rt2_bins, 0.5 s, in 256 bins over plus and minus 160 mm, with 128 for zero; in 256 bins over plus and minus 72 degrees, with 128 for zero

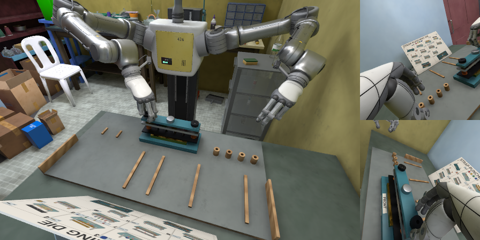R 617 49 126, 0 0 -100, 66 75 0, 40, tips 14 21 134, 25 77 136, 7 77 135, -11 43 71. L 549 459 152, 18 -33 -93, -93 26 -27, 37, tips 14 -24 134, 25 -77 135, 7 -77 135, -11 -43 71. Base. Camera 1085 299 517, -75 -20 -63, -27 96 2

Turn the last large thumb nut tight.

0 124 122 129 128 128 128 175 128 131 127 128 128 128 128 128 128 128 128 128 128 128 128 128 128 128 164 128 128 128 128 128 128 128 128 128 128 128 128 128 128 128
